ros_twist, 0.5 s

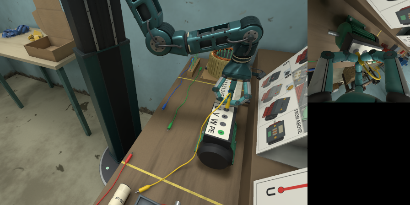R 436 170 937, 21 -48 -85, 32 -79 53, 9, tips 0 -11 133, 12 7 135, -12 7 135. Base. Camera 627 -317 1355, -59 47 -65, 65 76 -5

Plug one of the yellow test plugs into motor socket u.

twist: {linear: {x: -0.001, y: 0.003, z: -0.009}, angular: {x: 0.22, y: 0.11, z: 0.00}}
gripper: {position: 0.000}
thumb: {thumb_x: 0.000, thumb_y: 0.010, thumb_z: -0.006}
index: {index_x: -0.011, index_y: -0.007, index_z: -0.011}
middle: {middle_x: 0.011, middle_y: -0.007, middle_z: -0.010}
cmd_vel: {linear: {x: 0.000, y: 0.000}, angular: {z: 0.000}}
